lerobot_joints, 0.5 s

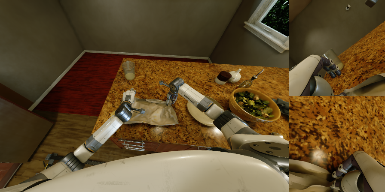R joints 31 38 -41 88 40 -86 64, 519 -267 934, -38 27 -88, 73 -49 -47, 0, tips 14 39 126, 21 48 125, 4 47 126, -12 47 122, -28 49 109. L joints 16 17 -50 104 -27 -49 54, 557 2 1019, 53 -13 -84, -81 20 -55, 40, tips 15 -21 124, 24 -74 125, 6 -77 125, -10 -40 66, -22 -39 59. Torso joints 894. Base. Head -9 53. Camera 122 -11 1597, 59 -10 -80, -16 -99 0
{"right_j1.pos": 30.8, "right_j2.pos": 38.2, "right_j3.pos": -41.3, "right_j4.pos": 87.7, "right_j5.pos": 39.5, "right_j6.pos": -86.1, "right_j7.pos": 64.0, "right_grip.pos": 0, "right_thumb_x.pos": 14.1, "right_thumb_y.pos": 38.5, "right_thumb_z.pos": 126.3, "right_index_x.pos": 21.4, "right_index_y.pos": 48.0, "right_index_z.pos": 124.9, "right_middle_x.pos": 3.6, "right_middle_y.pos": 47.2, "right_middle_z.pos": 125.5, "right_ring_x.pos": -12.5, "right_ring_y.pos": 47.4, "right_ring_z.pos": 122.0, "right_little_x.pos": -28.0, "right_little_y.pos": 48.6, "right_little_z.pos": 109.0, "left_j1.pos": 16.2, "left_j2.pos": 17.0, "left_j3.pos": -49.8, "left_j4.pos": 104.2, "left_j5.pos": -27.3, "left_j6.pos": -49.1, "left_j7.pos": 54.0, "left_grip.pos": 42, "left_thumb_x.pos": 14.8, "left_thumb_y.pos": -20.8, "left_thumb_z.pos": 124.1, "left_index_x.pos": 23.9, "left_index_y.pos": -74.5, "left_index_z.pos": 125.3, "left_middle_x.pos": 6.3, "left_middle_y.pos": -77.4, "left_middle_z.pos": 125.2, "left_ring_x.pos": -9.8, "left_ring_y.pos": -40.4, "left_ring_z.pos": 65.6, "left_little_x.pos": -21.7, "left_little_y.pos": -39.2, "left_little_z.pos": 59.2, "t1.pos": 894.1, "forward.pos": 0.0, "left.pos": 0.0, "turn_left.pos": 0.0, "pan.pos": -9.1, "tilt.pos": 53.1}

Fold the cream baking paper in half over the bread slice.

{"right_j1.pos": 30.7, "right_j2.pos": 38.1, "right_j3.pos": -41.4, "right_j4.pos": 87.2, "right_j5.pos": 39.5, "right_j6.pos": -86.0, "right_j7.pos": 63.9, "right_grip.pos": 0, "right_thumb_x.pos": 15.6, "right_thumb_y.pos": 50.8, "right_thumb_z.pos": 122.9, "right_index_x.pos": 20.9, "right_index_y.pos": 45.3, "right_index_z.pos": 124.0, "right_middle_x.pos": 4.0, "right_middle_y.pos": 45.1, "right_middle_z.pos": 124.5, "right_ring_x.pos": -12.5, "right_ring_y.pos": 47.7, "right_ring_z.pos": 121.9, "right_little_x.pos": -27.9, "right_little_y.pos": 49.4, "right_little_z.pos": 109.0, "left_j1.pos": 16.4, "left_j2.pos": 15.9, "left_j3.pos": -49.6, "left_j4.pos": 100.6, "left_j5.pos": -28.6, "left_j6.pos": -46.6, "left_j7.pos": 55.1, "left_grip.pos": 30, "left_thumb_x.pos": 15.8, "left_thumb_y.pos": -27.3, "left_thumb_z.pos": 123.1, "left_index_x.pos": 22.9, "left_index_y.pos": -68.0, "left_index_z.pos": 124.3, "left_middle_x.pos": 6.3, "left_middle_y.pos": -66.7, "left_middle_z.pos": 124.1, "left_ring_x.pos": -9.8, "left_ring_y.pos": -40.4, "left_ring_z.pos": 64.6, "left_little_x.pos": -21.2, "left_little_y.pos": -39.3, "left_little_z.pos": 58.6, "t1.pos": 893.9, "forward.pos": 0.0, "left.pos": 0.0, "turn_left.pos": 0.0, "pan.pos": -9.2, "tilt.pos": 53.1}
